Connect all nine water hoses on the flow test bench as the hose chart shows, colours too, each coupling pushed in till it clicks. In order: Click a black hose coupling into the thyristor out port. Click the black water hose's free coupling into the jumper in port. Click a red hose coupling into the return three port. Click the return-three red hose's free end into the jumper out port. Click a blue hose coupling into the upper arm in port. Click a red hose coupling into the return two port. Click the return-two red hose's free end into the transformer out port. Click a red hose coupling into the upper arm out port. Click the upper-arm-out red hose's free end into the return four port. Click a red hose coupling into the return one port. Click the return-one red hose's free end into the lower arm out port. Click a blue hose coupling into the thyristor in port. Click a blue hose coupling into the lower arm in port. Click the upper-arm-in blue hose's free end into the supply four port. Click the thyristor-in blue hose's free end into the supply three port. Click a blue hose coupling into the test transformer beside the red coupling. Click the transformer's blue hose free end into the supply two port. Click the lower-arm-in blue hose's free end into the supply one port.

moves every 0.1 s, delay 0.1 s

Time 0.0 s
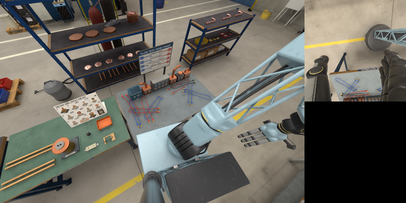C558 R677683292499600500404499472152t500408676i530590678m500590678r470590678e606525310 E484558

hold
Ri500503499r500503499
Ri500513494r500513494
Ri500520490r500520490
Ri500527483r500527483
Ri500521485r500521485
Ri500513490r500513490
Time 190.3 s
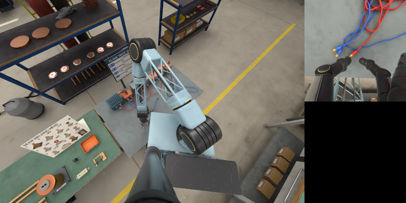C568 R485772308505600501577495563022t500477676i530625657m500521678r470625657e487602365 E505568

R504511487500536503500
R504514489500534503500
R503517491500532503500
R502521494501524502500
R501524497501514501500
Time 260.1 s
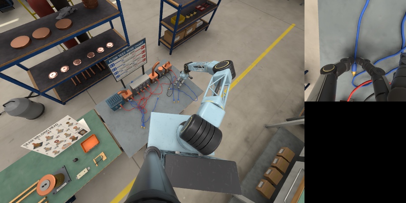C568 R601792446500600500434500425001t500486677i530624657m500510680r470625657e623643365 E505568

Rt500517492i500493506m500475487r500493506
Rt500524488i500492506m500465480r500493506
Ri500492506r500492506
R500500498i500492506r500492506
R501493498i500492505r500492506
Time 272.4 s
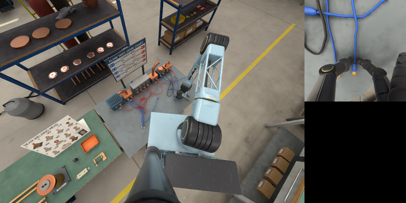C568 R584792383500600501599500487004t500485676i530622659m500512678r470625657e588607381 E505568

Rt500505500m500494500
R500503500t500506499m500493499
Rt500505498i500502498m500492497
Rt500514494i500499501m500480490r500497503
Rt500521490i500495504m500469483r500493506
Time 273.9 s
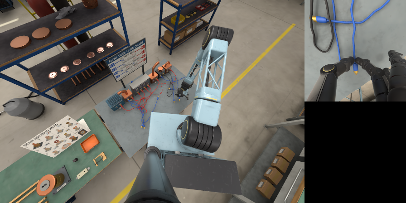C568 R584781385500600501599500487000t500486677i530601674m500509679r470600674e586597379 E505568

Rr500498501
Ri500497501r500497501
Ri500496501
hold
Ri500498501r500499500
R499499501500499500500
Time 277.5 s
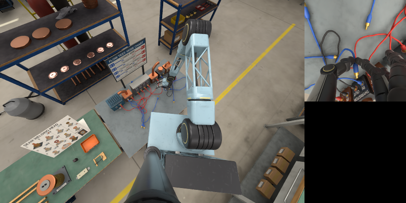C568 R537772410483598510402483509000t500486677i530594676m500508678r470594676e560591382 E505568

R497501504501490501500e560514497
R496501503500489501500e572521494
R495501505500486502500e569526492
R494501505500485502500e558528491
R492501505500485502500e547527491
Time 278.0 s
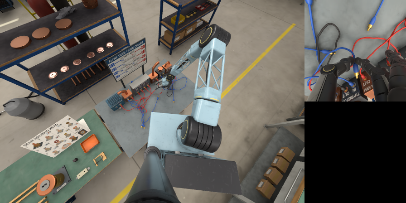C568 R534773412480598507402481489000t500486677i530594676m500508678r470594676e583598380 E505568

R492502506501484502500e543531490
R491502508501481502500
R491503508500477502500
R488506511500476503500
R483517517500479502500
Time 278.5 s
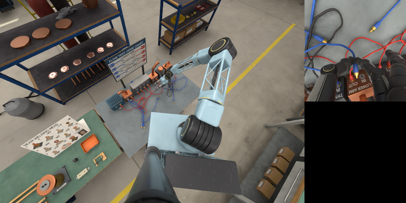C568 R529774416476597499414478453000t500486676i530594676m500507678r470594676e606618375 E505568

R480525523500484502500
R479524523
R483516519501498500500
R490506511
R497501504501500500500
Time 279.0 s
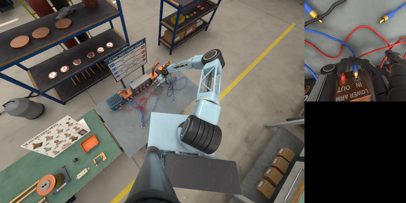C568 R521783426475597495422477441000t500487676i530594676m500507678r470594676e601633377 E505568

hold
hold
hold
hold
hold
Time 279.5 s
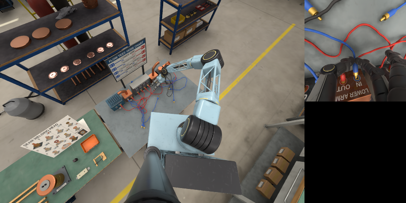C568 R521783426475597495422477441000t500487676i530594676m500507678r470594676e601634377 E505568

hold
R497501502496499497500
R493502504492497493500
R491503505491496492500
R492503504491497493500
R496502502494498495500
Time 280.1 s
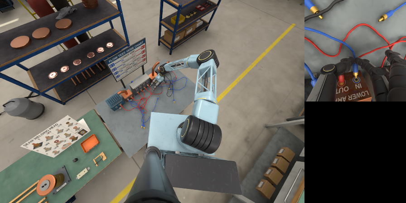C568 R519784427482597487423478440000t500487676i530594676m500507678r470594676e593637380 E505568

hold
hold
hold
hold
hold
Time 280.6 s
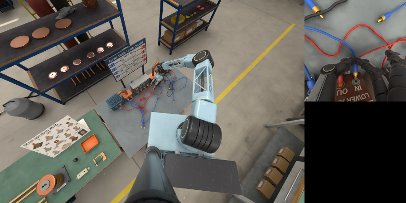C568 R518785427487597481423478440000t500487676i530594676m500507678r470594676e588639381 E505568

hold
R496499503
R493498506
R492498507
R494499507
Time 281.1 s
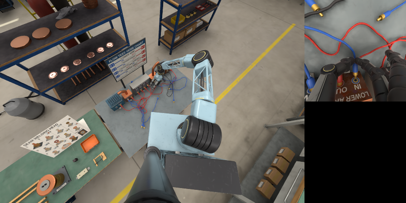C568 R516784429487597481423478440000t500487676i530594676m500507678r470594676e586639382 E505568

R495500506
R496500506t500522489e499506499
R497500504e500504499
hold
R499499502
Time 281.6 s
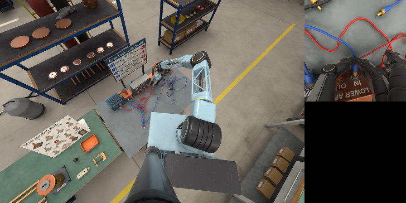C568 R515785431487597481423478441000t500487676i530594676m500507678r470594676e585641382 E505568

hold
R499499502
hold
hold
hold
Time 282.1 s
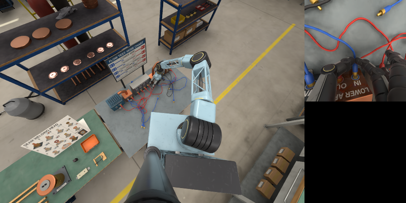C568 R515785431487597481423478440000t500487676i530594676m500507678r470594676e585641382 E505568

R499496502504498503500
R498493503506496505500
R498492504506495506500
R496494505505496504500
R494496508
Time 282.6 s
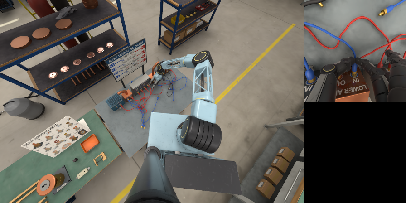C568 R514783431483597485427477436000t500487676i530594676m500507678r470594676e589639381 E505568

R492497510
R491498511501500501500
R490498513
R490498512
R493498509
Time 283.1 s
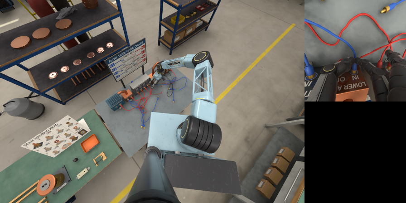C568 R512783433482597486428478434000t500487676i530594676m500507678r470594676e587640382 E505568

R498497503
R502497498
R502497498
hold
hold
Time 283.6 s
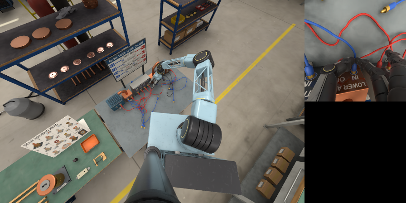C568 R513782432482597487428478434000t500487676i530594676m500507678r470594676e589639381 E505568

hold
hold
hold
hold
hold
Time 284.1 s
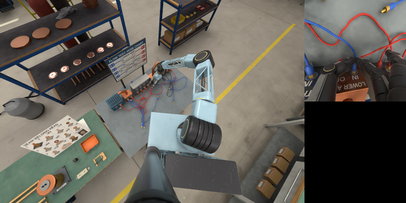C568 R513782432482597487428478434000t500488676i530594676m500507678r470594676e589639381 E505568

Rt500520490i500502499m500471483r500502499
R500497501t500509494i500513493m500486491r500513494
R500496501t500495499i500521488m500505498r500519490
R500495501t500490500i500524484m500514500r500522487
R502488499t500489500i500518487m500514500r500516489
R504481495501502500500t500489501m500510501r500512490
R506475486502510498500t500491501i500505496m500503501e511463499
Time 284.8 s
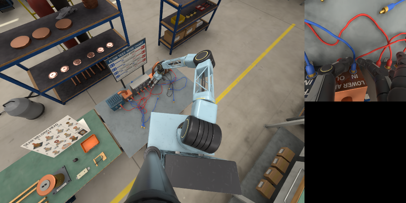C568 R514780431481597487428478434016t500480675i530622659m500520678r470620661e591635381 E505568

R507473476502519496500
R505480468502523495500t500501500
R503488467501522495500e486453502
R503494467501521496500
R503496469500521496500e465459504
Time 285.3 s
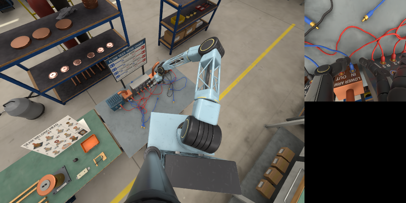C568 R516770420485599496411485458023t500475676i530625657m500521679r470625657e589614381 E505568

R502497470500520496500e456460504
R501498470500520495500e451467503
R501500470499520495500e451473501
R502500471499520495500e450477500
R502501471499519496500e449481498
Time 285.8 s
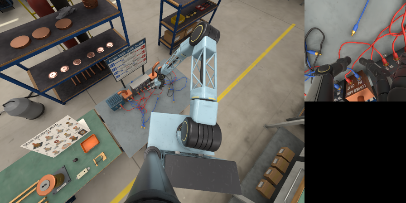C568 R517769403492600502400492497022t500476676i530625657m500521679r470625657e562593383 E505568

R501502471499518496500e449485497
R501505471498518496500e452490496
R502507471498518496500e469498498
R502511476498513497500e491510502
R502516484499506498500
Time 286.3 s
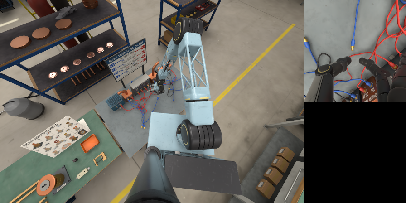C568 R519771389499600501404499528021t500476676i530625657m500521678r470625657e545590382 E505568

R502515492
R500507497
hold
hold
hold
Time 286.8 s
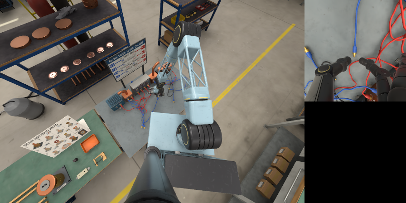C568 R519776386500600500405500531021t500476676i530625657m500521679r470625657e545594383 E505568

hold
R498507493500501500500t500503500m500497500
R496514487t500502499m500496498
R496520483500502500500t500509497i500496504m500486495r500496504
R495522484t500502500i500500499m500499500r500500501
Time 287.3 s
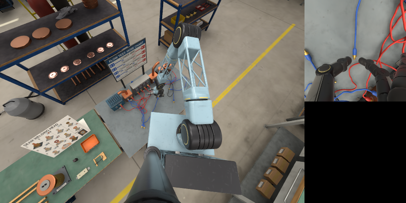C568 R518778383500600500405500532018t500478676i530625657m500519678r470625657e547597384 E505568

R495524484t500505499i500498502m500493498r500498502
R495524487500501501500t500498501i500502498m500505502r500501499
R497522492t500499501r500502498
R499518496m500505502
R501510499t500499501i500504497
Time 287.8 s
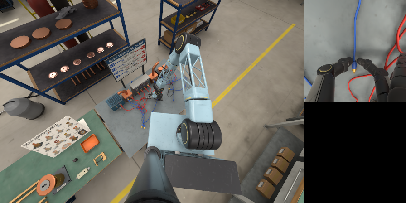C568 R515791376500600500406500534012t500481675i530622660m500516677r470622659e553614386 E505568

hold
Ri500503497
Rt500498501
Rt500500501m500499500
R501501501t500503501m500496500
R501499501
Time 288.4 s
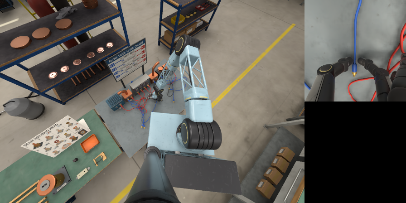C568 R516792376500600500406500534011t500482675i530625657m500517678r470622659e553614387 E505568

R501500501t500504500m500496500
R500501501t500505500m500496500
R500502500t500505500m500496500
Rt500504500m500495500
Rt500505500m500495500
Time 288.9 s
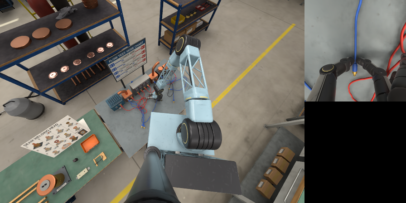C568 R516792376500600500406500534003t500486676i530625657m500512678r470622659e554614387 E505568

Rt500506500m500494500
Rt500502499m500497499
Rt500510495i500497503m500485493r500501499
R500503500500500500500t500518491i500493506m500473486r500497502
R500501500t500524488i500493506m500466480r500493506
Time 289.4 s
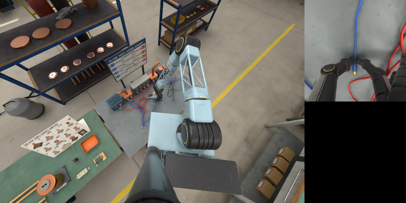C568 R516792376500600500406500534000t500486676i530624658m500510679r470622660e553613387 E505568

R499495499i500492506m500466481r500492506
R499488498i500492506r500494504
R499481497i500492506r500495504
R499479496i500492505r500493505
R499480497i500492505r500493504
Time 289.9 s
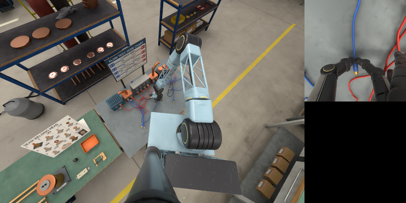C568 R516786375500600500406500534000t500487676i530611668m500509678r470611668e554607386 E505568

R499484497i500492505r500497502
R499490498i500492505r500499500
Ri500493504r500498501
R500500500i500496502
Rr500496502
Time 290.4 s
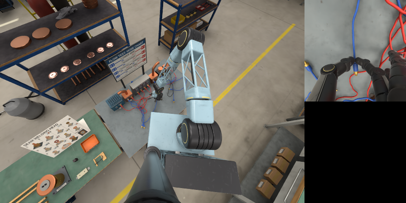C568 R515781374500600500406500534000t500487676i530600675m500509678r470604672e554603385 E505568

Ri500499500
Ri500498500r500497501
R501498506i500498501r500497501e493495499
R503496515i500497501r500496502e487489498
R503492524500496500500r500496502
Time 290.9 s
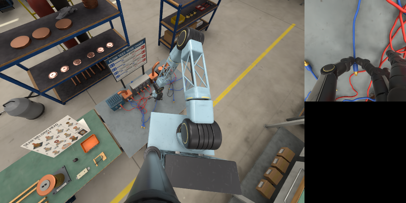C568 R515781376500600500406500534000t500487676i530597676m500509678r470599675e553603385 E505568

R503490529500490500500r500496502
R500489530500485500500
R497490525501482500500
R495490520501482500500e488491496
R497492515500482499500
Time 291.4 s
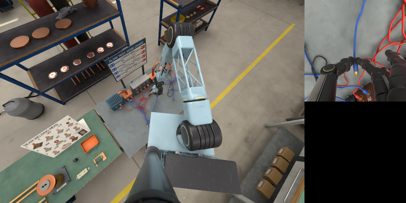C568 R516776389499600500401499512000t500487676i530594676m500509678r470595677e537593382 E505568

R495491517500481499500
R489489517501476500500
R484486518501473500500
R484482518501470500500
R485480518500468500500
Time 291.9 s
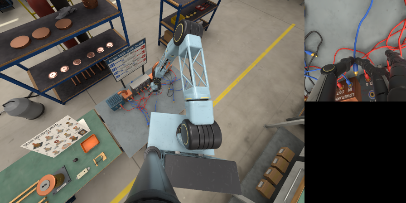C568 R511770398500600501404500472000t500487676i530594676m500509678r470595677e547592383 E505568

R485483520500472501500
R483490521500479501500
R483500520500489500500
R485507517500496500500
R491506511
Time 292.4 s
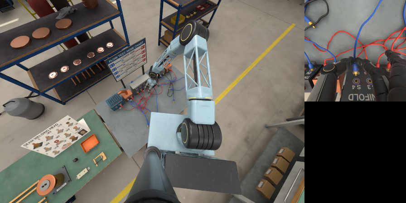C568 R502765408500600501421500439000t500487676i530594676m500508678r470595677e556595383 E505568

R497502504
hold
hold
hold
R498500503
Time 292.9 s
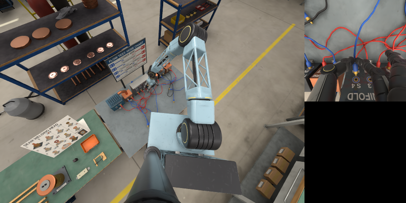C568 R501766410499600501421500439000t500487676i530594676m500508678r470595677e555598384 E505568

R495500506
R493500507
R493500507
R494499506
R495499506
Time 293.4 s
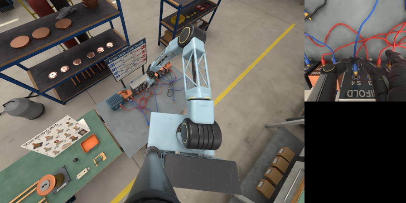C568 R498766413499600501421500439000t500487676i530594676m500508678r470595677e555599384 E505568

R495500505
R496500504
R498500503
hold
hold
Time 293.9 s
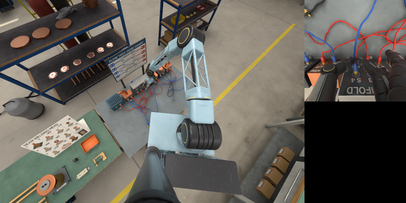C568 R496766415499600501421500439000t500487676i530594676m500508678r470595677e554601385 E505568

hold
R497499501501497501500e502501500
R496498501502494501500e502500500
R495498502502493502500e501499500
R494498504502495502500e500499500
R493499506
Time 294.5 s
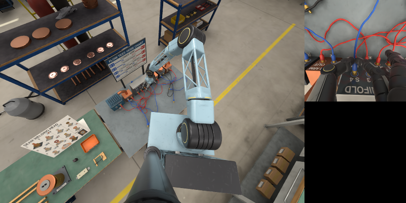C568 R495766415498600502425500434000t500487676i530594676m500508678r470595677e554601385 E505568

R493499508
R491499510
R490499511
R490499510501499501500
hold
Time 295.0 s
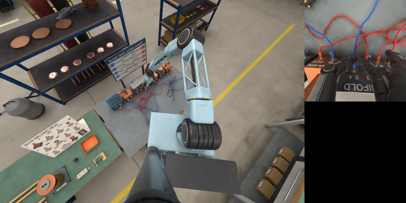C568 R493766417498600502426500433000t500487676i530594676m500508678r470595677e554603385 E505568

R498498502
R502498497
R502498497
hold
hold
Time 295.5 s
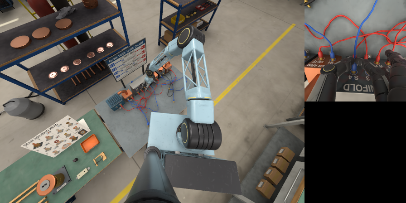C568 R494766416497600503426500432000t500487676i530594676m500508678r470595677e554601385 E505568

hold
Rt500523489i500501500m500468482
R500497500t500516492i500508496m500478487r500508496
Rt500501497i500517491m500497496r500520488
R500495500t500491499i500522487m500511499r500521487
R504489497t500490500i500521485m500513500r500516489
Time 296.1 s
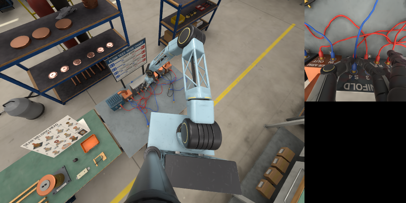C568 R494766416497600503426500432000t500486676i530602672m500509678r470603672e554601385 E505568

R512483494500497500500t500491501r500513490
R530484493500489499500i500508493m500505501r500509493
R547488495499480499500t500498500i500504497e543490495
R560497497499473499500e556498494
R566504498499469499500e559503492
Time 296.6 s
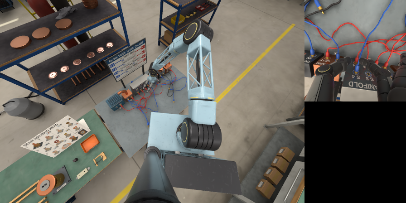C568 R508759413498600502441500419021t500477676i530625656m500521678r470625657e570594382 E505568

R568509499499468498500e555507491
R567510500499470498500e551509490
R567511501500478498500e549508488
R568512500500487499500e547507486
R567512500500494500500e544507485
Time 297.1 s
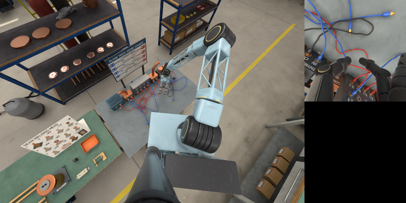C568 R539763413500600500483500401021t500477676i530625657m500521678r470625657e592596378 E505568

R566512500e541507484
R562515501e539511484
R554517501e533514486
R536520500e520518493
R519520500e509516498
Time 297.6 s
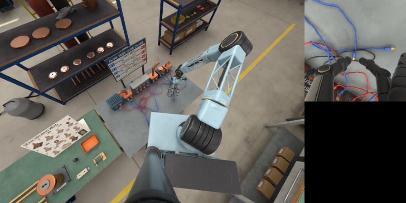C568 R571770413499600500489500401021t500477676i530625657m500521678r470625657e613602370 E505568

R506514500
hold
hold
hold
hold
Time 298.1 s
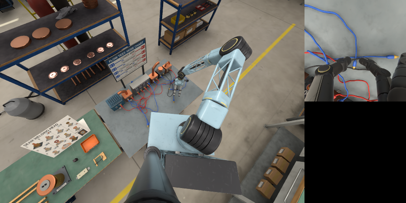C568 R576776413499600500489500401021t500477676i530625657m500521678r470625657e615607369 E505568

R510502498500498499500t500502500m500498500
R521505496500496499500t500505500m500495500
R529511495500495500500t500505499i500499501m500492498r500499501
R529517494500495500500t500501500i500499500m500499500r500500499
R520527496500496500500t500501500m500499500
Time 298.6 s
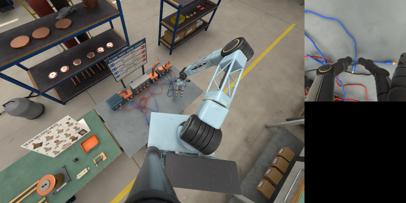C568 R583778412500600500493500400013t500480676i530625657m500517678r470625657e619608368 E505568

R508532499t500507497i500499501m500489496r500498501e503529501
R501530500500499500500t500500501i500504497m500500501r500503497e499529503
R500521500t500503499i500504497m500496499r500504496e497519503
R500510500t500498501i500504496m500506502r500505496
Ri500502498r500505496
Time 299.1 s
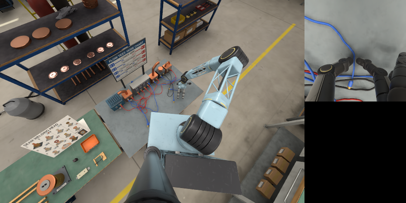C568 R588791411500600500497500400006t500483675i530623659m500512677r470619662e621620367 E505568

Rt500498501
Rr500503497
Rt500497502r500502498
R500501500t500498501
R501502500t500503501m500496501
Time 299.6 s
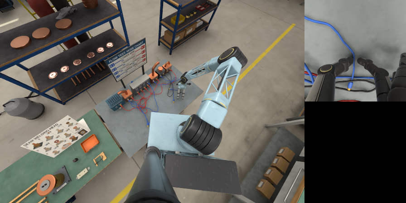C568 R588792411500600500497500400010t500483675i530625657m500516678r470624658e621621367 E505568

Rt500504500m500496500
R502503499m500495500
R503503499t500505500m500495500
R503503498m500495500
R503503498t500504500m500496500
